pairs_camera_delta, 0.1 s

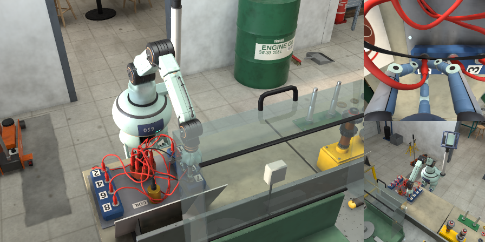R 41 234 1644, 2 80 60, 14 -60 79, 10, tips 0 -14 146, 12 8 145, -10 6 144. Base. Camera 1280, -3 -80 -60

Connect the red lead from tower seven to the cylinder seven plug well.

position x=+0 y=-1 z=+0 rotation rx=+0.0 ry=+0.2 rz=-0.2 grip=-10 thumb thumb_x=+0 thumb_y=+15 thumb_z=-8 index index_x=-16 index_y=-11 index_z=-11 middle middle_x=+14 middle_y=-9 middle_z=-9
